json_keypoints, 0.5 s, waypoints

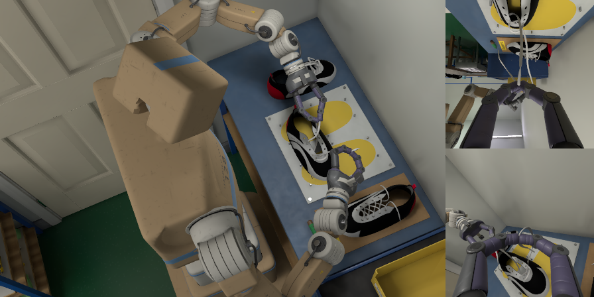R 452 -71 252, 65 74 -18, 55 -62 -56, 0, tips 0 -7 130, 0 5 131. L 420 75 218, 5 -89 -46, 100 7 -4, 0, tips 0 6 147, 0 -6 148. Base. Camera 51 -580 1660, 5 43 -90, 92 -37 -12
{"right": {"points": [374.0, -159.7, 274.0, 446.3, -64.8, 257.6, 457.3, -77.2, 246.4], "thumb": [0.0, -7.0, 130.4], "index": [0.0, 4.7, 130.7]}, "left": {"points": [414.2, 181.1, 273.4, 429.8, 75.4, 218.0, 409.9, 73.9, 218.7], "thumb": [0.0, 5.6, 146.8], "index": [0.0, -5.5, 147.6]}, "base": [0.0, 0.0, 0.000]}

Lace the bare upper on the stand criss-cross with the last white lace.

{"right": {"points": [373.8, -159.4, 274.2, 446.0, -64.4, 257.8, 457.1, -76.9, 246.5], "thumb": [0.0, -1.1, 126.2], "index": [0.0, -4.8, 124.8]}, "left": {"points": [380.2, 144.7, 256.1, 395.8, 38.9, 200.7, 375.9, 37.5, 201.5], "thumb": [0.0, -17.9, 133.0], "index": [0.0, 28.2, 125.8]}, "base": [0.5, 0.0, 0.000]}
